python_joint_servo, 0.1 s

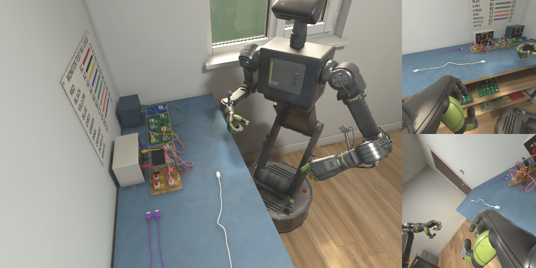R joints -35 13 7 131 93 -50 9, 278 -83 130, 0 100 -9, 100 0 -1, 9, tips 18 30 106, 18 64 108, 7 44 74, -10 40 66, -21 39 60. L joints 6 40 14 114 85 -95 -3, 361 260 136, -29 -42 -86, -82 57 0, 15, tips 17 -26 107, 17 -68 108, 7 -44 74, -10 -40 66, -21 -39 60. Torso joints 426. Base. Camera 1088 395 898, -55 -53 -65, -64 76 -9
right.servo_j([-0.607, 0.227, 0.114, 2.286, 1.630, -0.875, 0.163])
right.gripper.move(0.009)
right.move_thumb(0.018, 0.030, 0.106)
right.move_index(0.018, 0.064, 0.108)
right.move_middle(0.007, 0.044, 0.074)
right.move_ring(-0.010, 0.040, 0.066)
right.move_little(-0.021, 0.039, 0.060)
left.servo_j([0.113, 0.698, 0.238, 1.998, 1.486, -1.663, -0.057])
left.gripper.move(0.015)
left.move_thumb(0.017, -0.026, 0.107)
left.move_index(0.017, -0.068, 0.108)
left.move_middle(0.007, -0.044, 0.074)
left.move_ring(-0.010, -0.040, 0.066)
left.move_little(-0.021, -0.039, 0.060)
torso.move(0.426)
base.move(0.000, 0.000, 0.000)

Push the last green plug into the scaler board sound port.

right.move_middle(0.007, 0.044, 0.075)
right.move_little(-0.021, 0.039, 0.059)
left.gripper.move(0.016)
left.move_thumb(0.017, -0.025, 0.107)
left.move_index(0.018, -0.068, 0.108)
left.move_middle(0.007, -0.044, 0.073)
base.move(0.000, 0.000, -0.074)
